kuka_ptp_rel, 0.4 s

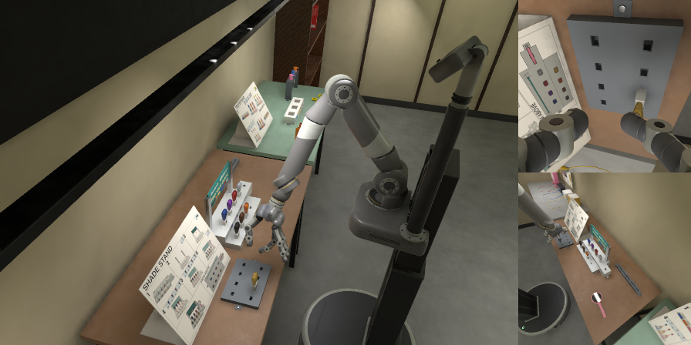R joints -3 31 21 131 -71 -17 -82, 477 297 999, 20 53 -83, -97 -1 -24, 29, tips 0 -27 176, 30 125 156, 0 25 178, -30 125 157. Torso joints 883. Base. Camera 76 1270 2100, 31 -75 -58, -92 -40 3

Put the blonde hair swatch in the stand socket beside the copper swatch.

PTP_REL {A1 -17.09, A2 1.13, A3 -5.89, A4 -0.92, A5 23.54, A6 -0.43, A7 -11.86}
